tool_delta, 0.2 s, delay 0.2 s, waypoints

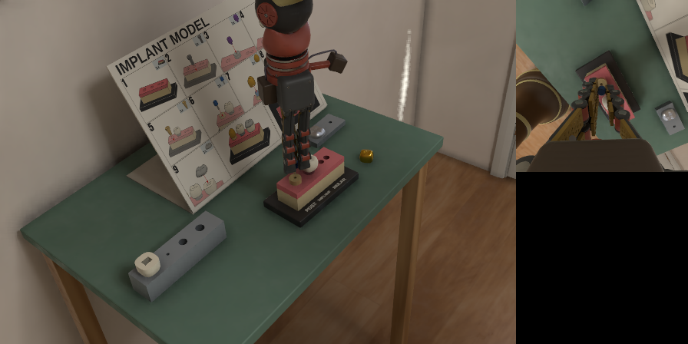R 4 637 806, 0 100 0, -32 0 95, 12. Camera 747, -6 64 77, 100 9 0

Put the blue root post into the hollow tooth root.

R500500503500500500498
